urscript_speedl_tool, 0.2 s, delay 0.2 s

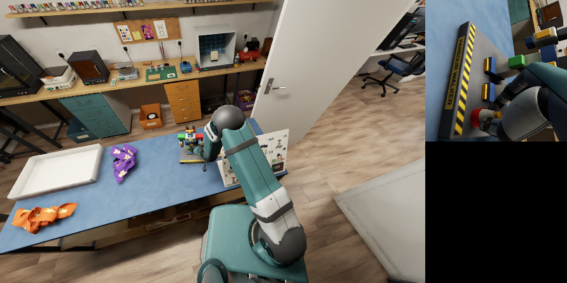R -68 825 501, 22 91 34, -84 -1 54, 3, tips 16 33 123, 16 58 125, 7 44 65. Base. Head 7 53. Camera 1686, 0 80 60, 100 0 0

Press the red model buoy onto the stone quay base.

speedl(in_tool([0.001, -0.007, 0.011, -0.01, 0.11, 0.18]), a=5)
rq_move(255)
set_thumb([0.000, 0.000, 0.000])
set_index([0.000, 0.000, 0.000])
set_middle([0.000, 0.000, 0.000])
set_base([0.000, 0.000, 0.00])
set_head([0.00, 0.00])
